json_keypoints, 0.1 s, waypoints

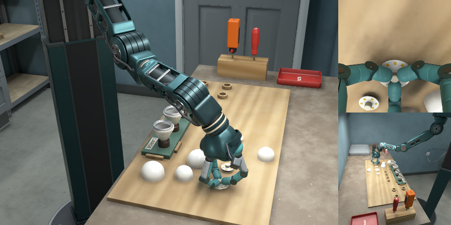R 638 147 18, 0 -1 -100, -66 -75 0, 9, tips 0 -13 136, 11 6 136, -11 6 136. Base. Camera 1313 -286 642, -81 36 -47, 42 91 -3
{"arm": {"points": [637.5, 147.2, 138.5, 647.6, 157.4, 18.5, 628.5, 135.7, 18.5], "thumb": [0.0, -12.5, 136.0], "index": [11.1, 6.4, 136.2], "middle": [-11.1, 6.4, 136.1]}, "base": [0.0, 0.0, 0.000]}

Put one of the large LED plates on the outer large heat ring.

{"arm": {"points": [633.3, 145.9, 159.5, 641.8, 154.6, 39.4, 625.4, 135.7, 39.5], "thumb": [0.0, -11.2, 135.1], "index": [9.8, 6.0, 134.8], "middle": [-8.3, 4.6, 134.0]}, "base": [-1.0, 0.0, 0.000]}
